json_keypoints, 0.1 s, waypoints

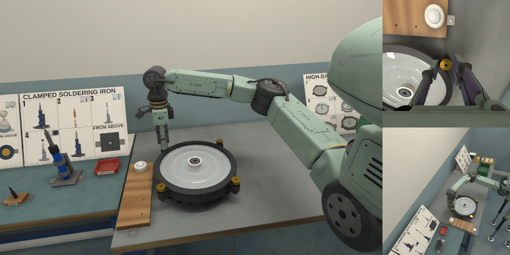R 685 355 100, 0 0 -100, 100 5 0, 32. Base. Camera 51 324 493, 88 -11 -47, -14 -99 -4
{"arm": {"points": [685.2, 355.2, 220.3, 659.0, 353.8, 100.3, 711.0, 356.5, 100.2]}, "base": [0.0, 0.0, 0.000]}

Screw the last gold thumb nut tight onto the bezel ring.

{"arm": {"points": [684.3, 355.5, 221.1, 665.6, 337.2, 101.1, 702.9, 373.6, 101.0]}, "base": [0.2, 0.0, 0.000]}
